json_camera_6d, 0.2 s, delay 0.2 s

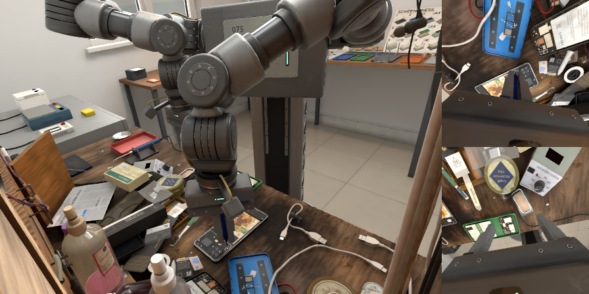R -82 5 723, 11 88 47, -68 -27 68, 88. L 9 167 500, 12 88 47, -99 13 1, 8. Base. Camera 425, -11 -88 -47
{"right": {"position": [-0.082, 0.005, 0.723], "rotation": [-0.722, 0.395, -0.568, -0.683, -0.271, 0.678], "gripper": 0.088}, "left": {"position": [0.009, 0.167, 0.500], "rotation": [0.055, 0.464, -0.884, -0.992, 0.129, 0.006], "gripper": 0.008}, "base": [0.000, 0.000, 0.000]}

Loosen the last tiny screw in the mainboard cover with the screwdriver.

{"right": {"position": [-0.082, 0.006, 0.723], "rotation": [-0.722, 0.395, -0.568, -0.683, -0.272, 0.678], "gripper": 0.088}, "left": {"position": [0.010, 0.166, 0.499], "rotation": [-0.772, 0.372, -0.515, -0.625, -0.300, 0.721], "gripper": 0.000}, "base": [0.000, 0.000, 0.000]}
